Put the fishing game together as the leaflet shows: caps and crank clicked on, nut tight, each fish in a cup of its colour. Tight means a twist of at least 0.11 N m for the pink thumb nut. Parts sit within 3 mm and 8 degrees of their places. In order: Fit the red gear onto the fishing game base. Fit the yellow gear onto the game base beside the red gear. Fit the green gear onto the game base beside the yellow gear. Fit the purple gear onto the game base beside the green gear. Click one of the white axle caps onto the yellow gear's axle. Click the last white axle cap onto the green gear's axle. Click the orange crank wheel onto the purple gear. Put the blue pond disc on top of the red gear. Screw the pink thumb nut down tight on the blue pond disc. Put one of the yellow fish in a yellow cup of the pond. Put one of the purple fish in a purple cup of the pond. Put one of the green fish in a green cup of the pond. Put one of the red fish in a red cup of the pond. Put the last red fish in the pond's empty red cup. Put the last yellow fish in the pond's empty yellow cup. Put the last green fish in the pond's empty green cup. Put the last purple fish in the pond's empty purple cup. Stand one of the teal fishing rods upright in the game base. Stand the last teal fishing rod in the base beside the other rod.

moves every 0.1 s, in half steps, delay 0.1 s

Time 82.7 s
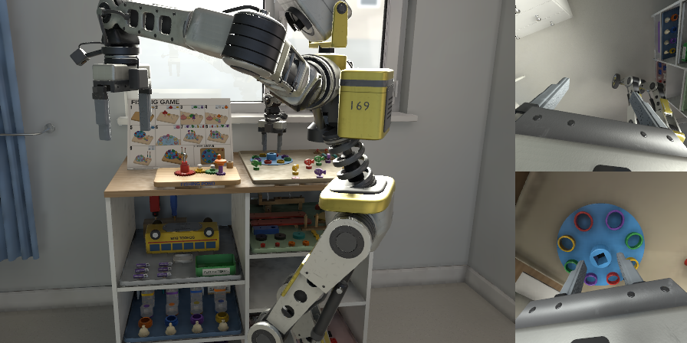C514 R516598728500600500590500456056e562522676 L437537467500600500538500593110e497495430

R500508500
R499516502
R497526501
R498530499
R500524500
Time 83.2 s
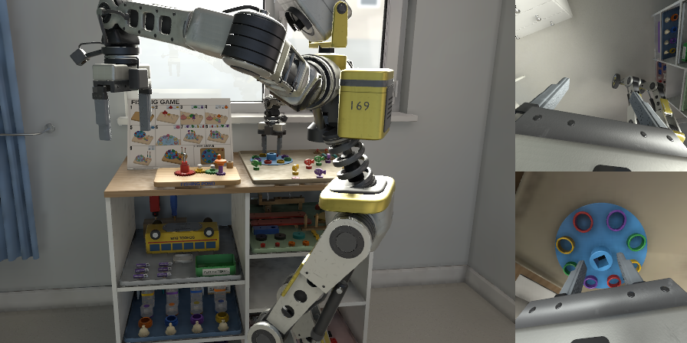C514 R516601728500600500590500456056e560524676 L437537467500600500538500593110e497495430

R500516500
hold
hold
R500500500500500500460
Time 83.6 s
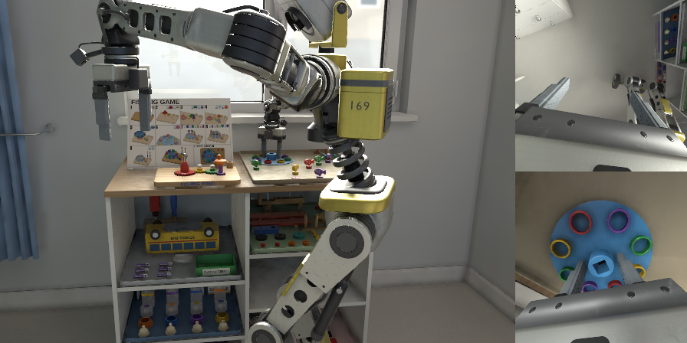C514 R516605728500600500590500456056e559525675 L437537467500600500538500593110e497495430

R500500500500500500460
R500500500500500500460
R500500500500500500490
R500500500500500500490
R500500500500500500490
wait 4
R500488500
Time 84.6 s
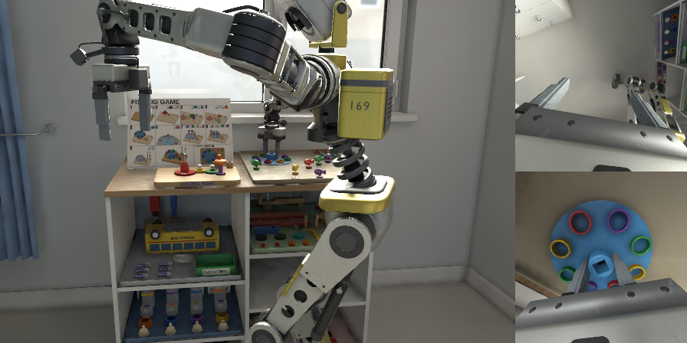C514 R516605728500600500590500456041e559525675 L437537467500600500538500593110e497495430

R500470500
R500444500
R499420497
R495406490500494500500
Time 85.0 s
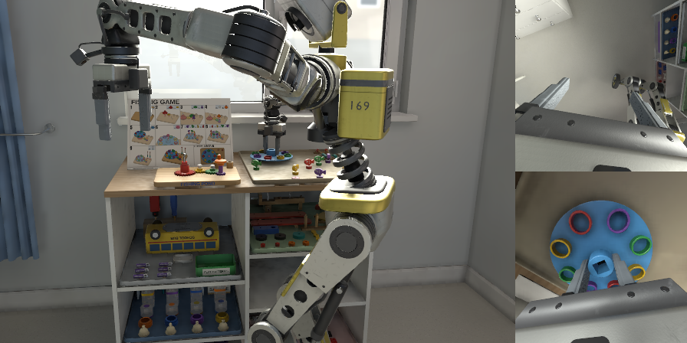C514 R516599728500600500590500456041e561523676 L437537467500600500538500593110e497495430

R488404474498486499500
R475418446498472499500
R459438419500458500500
R443464403499446502500
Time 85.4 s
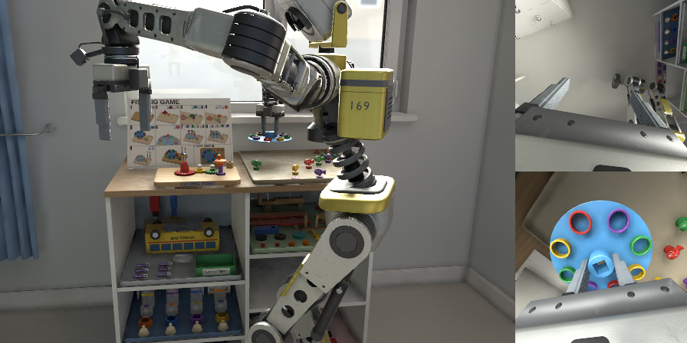C514 R513579722500600500594500467041e568516676 L437537467500600500538500593110e497495430

R430484394497438501500
R417494396498434499500e464494505
R408496402500432500500e440494505
R401494409500432500500e426496501
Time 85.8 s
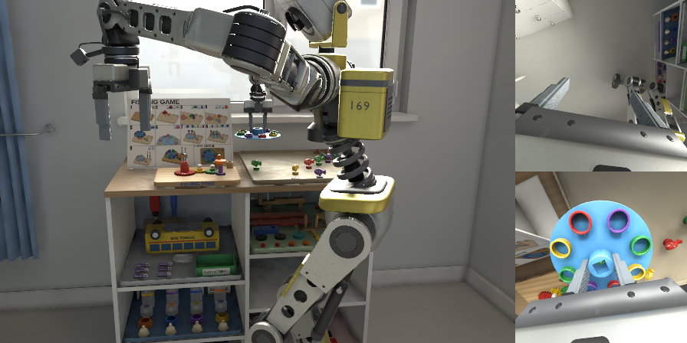C514 R501574702500600500600500505041e566515676 L437537467500600500538500593110e497495430

R398496414498432499500e412498497
R392494420497432501500
R392496425499434502500
R392496425501434503500
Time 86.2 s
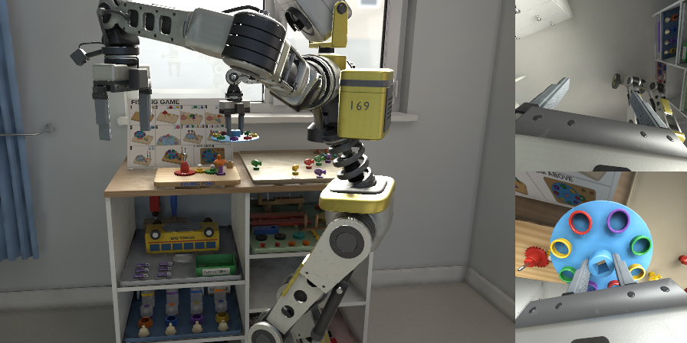C514 R476573681501600500580500560041e547514675 L437537467500600500538500593110e497496430

R392496427502436501500
R396500432500438500500
R401506435499440502500
R410514441499446502500
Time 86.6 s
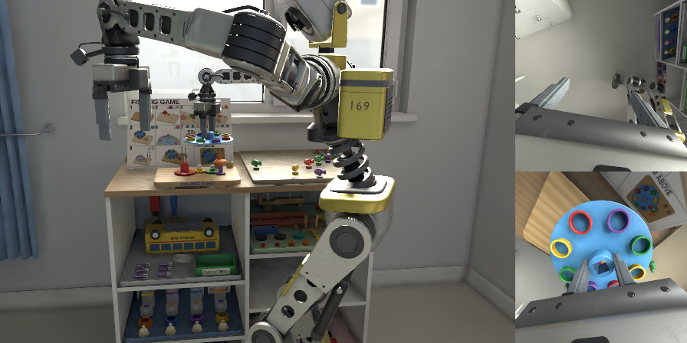C514 R452573665501600500542500591041e524515666 L437537467500600500538500593110e497496430

R422524448502454501500
R448538467502468501500
R474548486501484503500
R492550497
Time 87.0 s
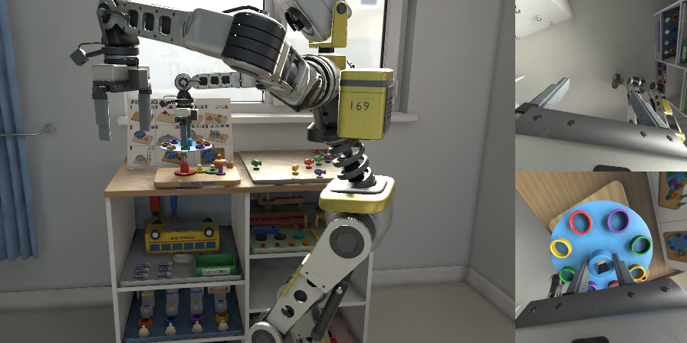C514 R436578653501600500508500600041e508518653 L437537467500600500538500593110e497496430

R497544501500500500500
R500534500
R500522500
R502512501
